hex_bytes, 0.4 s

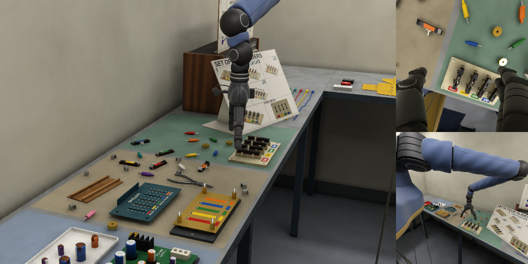R 138 528 1555, 0 100 0, 4 0 100, 152, tips 0 -91 177, 15 90 178, -15 90 179. Base. Camera 1465, 1 32 95, 100 -2 0

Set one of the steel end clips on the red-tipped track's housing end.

8EC7A87DC8067F88D72BB8008BE7FF80072480080072F801800800800
